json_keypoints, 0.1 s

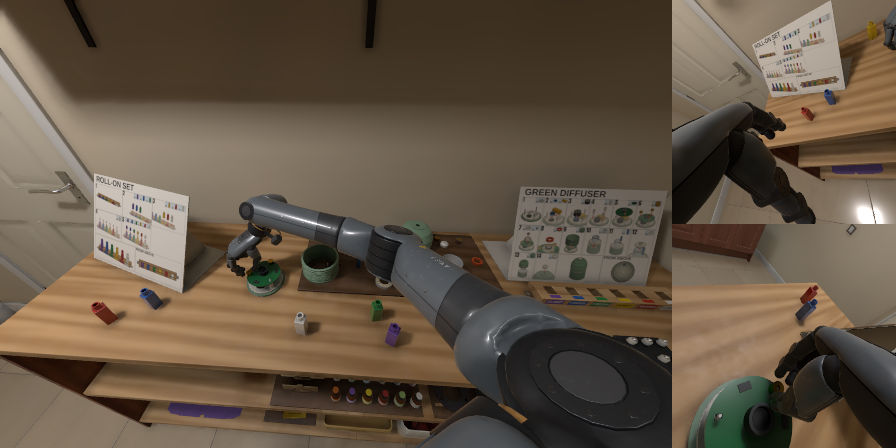R 665 7 67, 0 0 -100, 12 99 0, 19, tips 17 29 124, 25 65 125, 6 65 125, -13 40 67. L 428 428 291, -1 1 -100, -100 0 1, 96, tips 17 13 122, 29 -106 123, 6 -107 125, -18 -107 121. Base. Head -25 38. Camera 129 -36 610, 71 -34 -62, -43 -90 0
{"right": {"points": [665.2, 7.0, 186.9, 662.5, -11.8, 66.8, 667.0, 26.8, 66.9], "thumb": [17.0, 29.2, 123.9], "index": [25.1, 64.5, 124.6], "middle": [5.6, 64.8, 124.6], "ring": [-13.1, 40.0, 66.7]}, "left": {"points": [428.3, 427.3, 411.1, 369.6, 428.5, 291.5, 485.6, 428.4, 290.8], "thumb": [16.9, 12.7, 121.9], "index": [29.1, -106.0, 123.5], "middle": [5.6, -106.9, 124.6], "ring": [-18.0, -107.0, 121.0]}, "base": [0.0, 0.0, 0.000], "head": [-0.440, 0.667]}

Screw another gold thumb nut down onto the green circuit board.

{"right": {"points": [665.1, 6.6, 186.5, 664.3, -12.6, 66.5, 664.8, 26.7, 66.6], "thumb": [16.8, 28.9, 124.0], "index": [24.8, 64.5, 124.6], "middle": [5.6, 64.8, 124.7], "ring": [-13.3, 40.1, 66.1]}, "left": {"points": [427.6, 426.7, 411.6, 369.0, 427.9, 291.9, 485.0, 427.8, 291.3]}, "base": [0.0, -0.1, 0.000], "head": [-0.438, 0.667]}
